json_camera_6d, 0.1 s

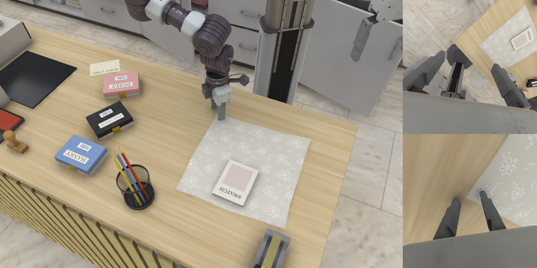R 54 -67 1055, 5 64 77, 36 70 -61, 42. L 385 -179 702, 4 62 78, -99 16 -7, 104. Camera 795, -4 -62 -78
{"right": {"position": [0.054, -0.067, 1.055], "rotation": [0.932, -0.308, 0.192, 0.359, 0.703, -0.614], "gripper": 0.042}, "left": {"position": [0.385, -0.179, 0.702], "rotation": [0.164, 0.768, -0.619, -0.986, 0.155, -0.068], "gripper": 0.104}}

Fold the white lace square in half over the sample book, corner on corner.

{"right": {"position": [0.054, -0.062, 1.061], "rotation": [0.931, -0.307, 0.198, 0.362, 0.700, -0.615], "gripper": 0.042}, "left": {"position": [0.385, -0.180, 0.702], "rotation": [0.163, 0.768, -0.620, -0.986, 0.154, -0.069], "gripper": 0.104}}
